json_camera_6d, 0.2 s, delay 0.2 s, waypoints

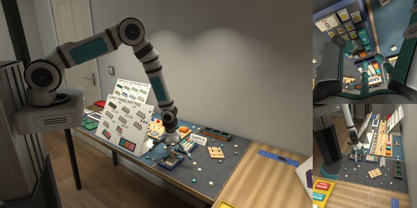R 87 261 1042, 9 86 50, 36 -50 79, 47, tips 0 -27 143, 113 -36 129, 20 28 146, -20 27 146, -112 -36 129. Base. Camera 644, -2 -94 -34
{"arm": {"position": [0.087, 0.261, 1.042], "rotation": [-0.929, -0.108, 0.354, 0.358, -0.501, 0.788], "gripper": 0.047, "thumb": [0.000, -0.027, 0.143], "index": [0.113, -0.036, 0.129], "middle": [0.020, 0.028, 0.146], "ring": [-0.020, 0.027, 0.146], "little": [-0.112, -0.036, 0.129]}, "base": [0.000, 0.000, 0.000]}

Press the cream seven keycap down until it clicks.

{"arm": {"position": [0.081, 0.282, 1.044], "rotation": [-0.930, -0.115, 0.350, 0.358, -0.500, 0.789], "gripper": 0.055, "thumb": [0.000, -0.040, 0.148], "index": [0.113, -0.036, 0.129], "middle": [0.020, 0.028, 0.146], "ring": [-0.020, 0.028, 0.147], "little": [-0.112, -0.036, 0.130]}, "base": [0.000, 0.000, 0.000]}
